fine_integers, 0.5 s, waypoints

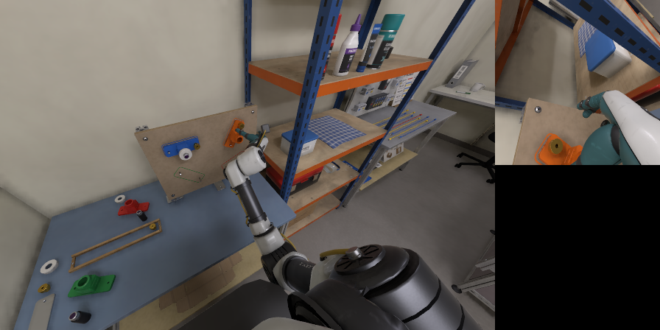R 585 -353 1180, 100 -1 -1, -1 -91 -41, 96, tips 15 -11 123, 22 104 125, 5 98 126, -10 40 66, -21 39 60. Base. Head -30 42. Camera 65 -45 1544, 64 -37 -67, -50 -87 0
58458,-35346,117972,-19973,4392,-19872,9600,1527,-1061,12346,2181,10435,12473,481,9770,12576,-968,3994,6623,-2087,3916,5986,0,0,0,-5212,7321

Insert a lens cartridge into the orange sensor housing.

56115,-35167,119684,-20094,3750,-20152,8224,1548,402,12405,2379,9341,12543,607,9412,12558,-974,3993,6633,-2064,3919,5993,0,0,-1,-5203,7322
